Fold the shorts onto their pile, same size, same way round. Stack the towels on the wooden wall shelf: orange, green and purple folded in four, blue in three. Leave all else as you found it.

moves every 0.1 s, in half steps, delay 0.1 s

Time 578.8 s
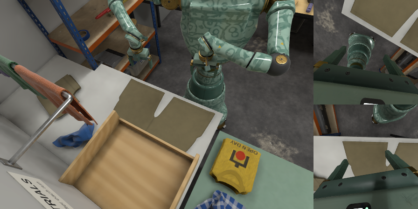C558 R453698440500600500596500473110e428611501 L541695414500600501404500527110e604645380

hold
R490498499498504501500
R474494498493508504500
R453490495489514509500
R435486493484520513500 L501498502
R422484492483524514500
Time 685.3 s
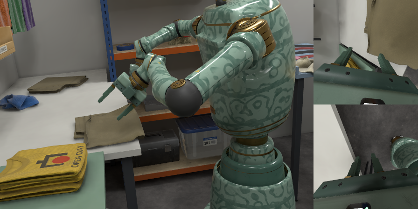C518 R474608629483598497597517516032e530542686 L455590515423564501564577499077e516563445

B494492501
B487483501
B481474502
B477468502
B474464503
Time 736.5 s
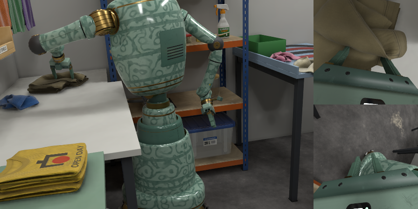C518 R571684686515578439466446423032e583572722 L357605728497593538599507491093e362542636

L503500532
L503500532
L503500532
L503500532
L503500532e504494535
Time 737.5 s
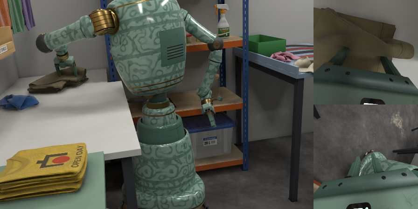C518 R571684686515578439466446423032e583572722 L358605745497593538599507491093e365543653

L503500532
L501500532
L501500532
L501500532
L501500532
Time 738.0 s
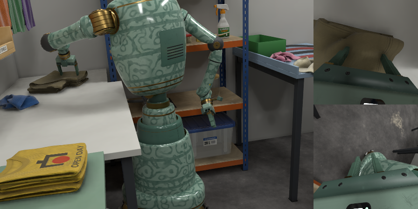C518 R571684686515578439466446423032e583572722 L359605754497593538599507491093e367543662

L499500526
L500500518
L501500510
hold
hold
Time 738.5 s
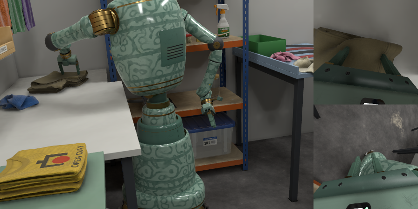C518 R571684686515578439466446423032e583572722 L359605760497593538599507491093e370544668

hold
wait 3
L500484500
L500466498
L500446496
L501434490498500502504
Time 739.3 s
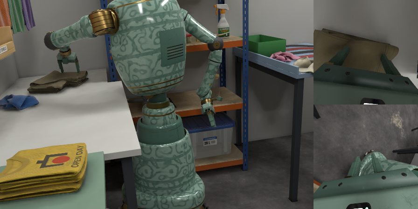C518 R571684686515578439466446423032e583572722 L359601760497593538599507491093e370542668

L500430478494502503500
L500434464489504507500
L499442452487504507503
L498450443489502505505
L496458437489502505500
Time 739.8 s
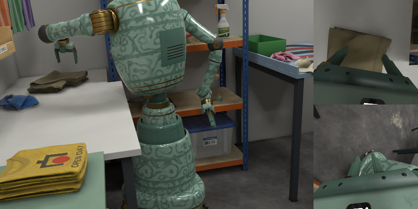C518 R571684686515578439466446423032e583572722 L359584752493595531599511488102e365533663

L497464431489504505500
L497470429489504505500
L497474427491502505504
L498480425492502503500
L498484425492502503500
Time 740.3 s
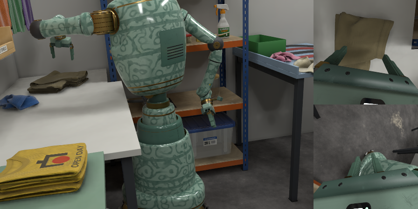C518 R571684686515578439466446423032e583572722 L358576734489596525598515485106e361526650

L496488423492502503500
L496490423494502503503
L496492423494502503500
L498496425494502503500
L498498438494502501500
